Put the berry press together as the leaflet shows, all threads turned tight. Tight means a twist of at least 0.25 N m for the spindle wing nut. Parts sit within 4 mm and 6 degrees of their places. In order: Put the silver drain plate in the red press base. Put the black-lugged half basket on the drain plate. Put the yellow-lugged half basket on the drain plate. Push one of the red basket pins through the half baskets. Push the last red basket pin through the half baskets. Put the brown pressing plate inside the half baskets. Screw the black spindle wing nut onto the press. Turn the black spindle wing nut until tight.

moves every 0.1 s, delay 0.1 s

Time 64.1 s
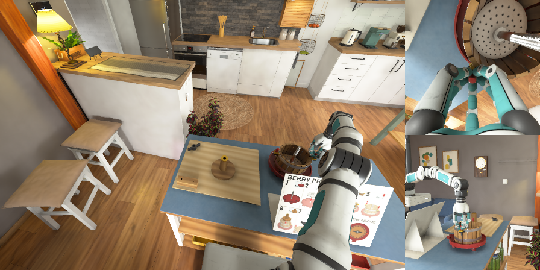C543 R660678401501600499534501594014t500485646i514496646m509512646r492512646l486495647e600596321

Rt500495499i505498499m503504499r497504499l495498499
R499497499t500490501i510497500m506509500r494508500l489496500
R499489499t500488501i512496501m508511500r493510501l487496500
R497479498t500488501i512496501m508511501r492511501l488496501
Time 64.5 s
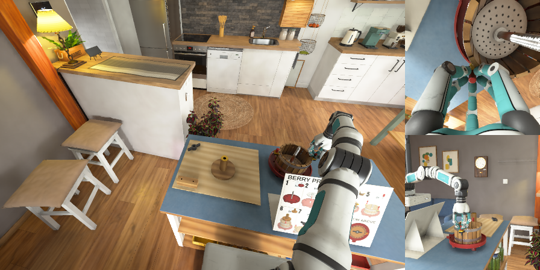C543 R660678401501600499534501594023t500480645i518494645m511515645r489515645l482494646e600596321

R489468497t500488501i511496501m507510501r493510501l489497501
R479462495t500488501i511496501m507509501r493510501l489497501
R465466494t500489500i511496500m507509500r493510500l489496500
R455474493t500489500i512496500m507509500r493510500l489496500
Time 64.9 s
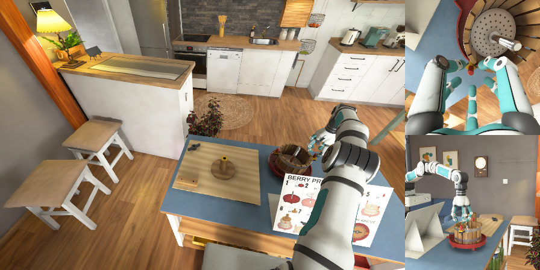C543 R656666400501600499534501594054t500464647i532489646m520528646r480528646l467490647e597585319

R452483493504500499500t500490500i511497500m507509500r493509500l489496500
R453488494508500497500
R451491494510501496500t500497500i504499500
R448494494512501495500
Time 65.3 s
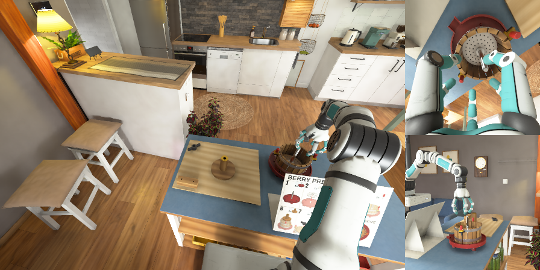C543 R636658398504600505534494594079t500452647i545486646m528538646r472538646l455485647e585563311

R446497494514500495500m500501500
R445498495514500496500
R445500496513500498500
R446502497512500500500
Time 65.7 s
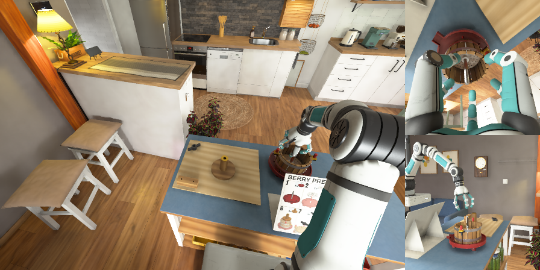C543 R614656397512596525534473590082t500451647i546485646m529539646r471539646l453485647e571547300

R447504498510500502500
R447505499507500504500
R447506500505500506500
R448508500503499508500
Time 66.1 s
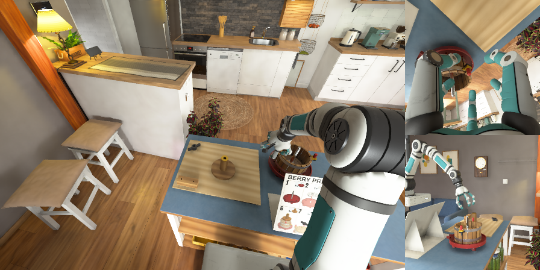C543 R590658397510592539535460585082t500451647i546485646m529540646r471539646l453485647e561541293

R449510500500498510500
R449512500498498511500
R450515500496498513500
R451517500494497514500
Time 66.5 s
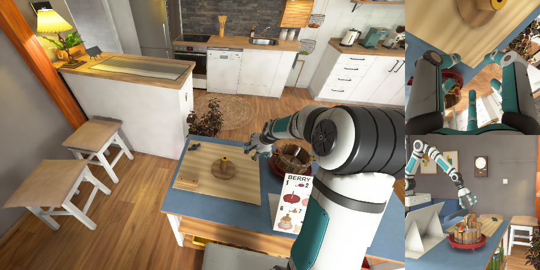C543 R567662398498592540539464585082t500451647i546485646m529540646r471539646l453485647e556541294

R454517500493497513500
R457518499493498512500
R464517498494498511500
R472515498496498508500
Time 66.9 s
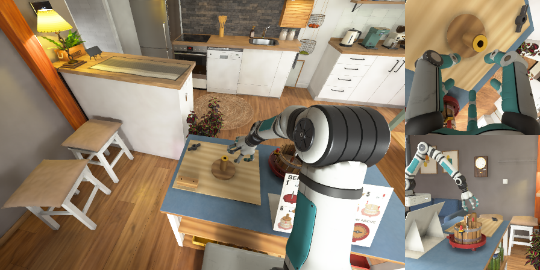C543 R546670397480593530541480589082t500451647i546485646m529540646r471539646l453485647e553545301

R481511497498499506500
R488507498499499504500
R495503498
R499500499
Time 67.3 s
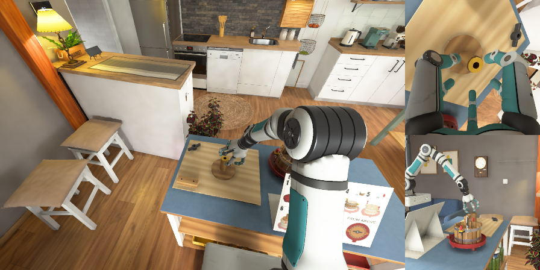C543 R536676397471592526541487590082t500451647i546485646m529540646r471539646l453485647e552548306

hold
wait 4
R502500498
hold
hold
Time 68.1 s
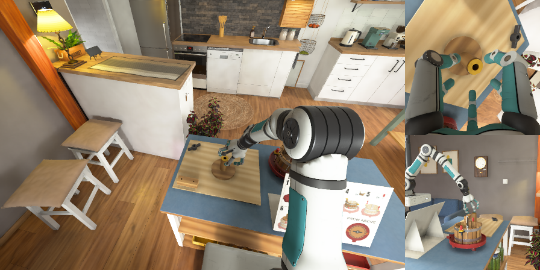C543 R536676397471592526541488590082t500451647i546485646m529540646r471539646l453485647e552548306

hold
R499507501t500503500i498501500m499498500r502498500l503501500
R496516504t500506500i494502500m497495500r504495500l506502500
R493523506499500500500t500509500i491503500m495492500r506493500l509503500
